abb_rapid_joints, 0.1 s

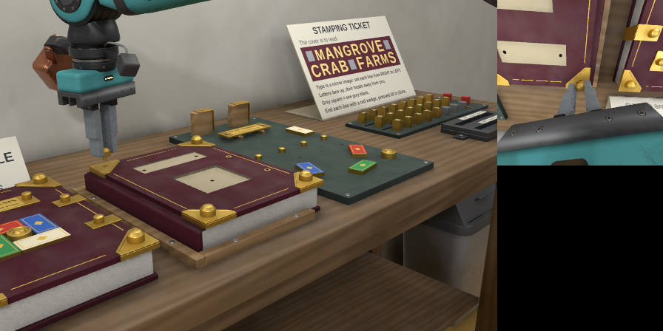R joints -22 22 78 0 80 7, 819 301 68, 0 0 -100, -26 97 0, 17. Base. Camera 78 704 315, 68 -65 -32, -69 -72 -1
MoveAbsJ [-21.7,21.9,77.7,-0.1,80.1,6.6], vmax, fine, tool0;
g_MoveTo 16.9;
Set_base [0.0,0.0,0.0];

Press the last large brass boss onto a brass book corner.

MoveAbsJ [-21.7,22.0,78.8,-0.1,78.9,6.6], vmax, fine, tool0;
g_MoveTo 0.0;
Set_base [-0.2,0.0,0.0];
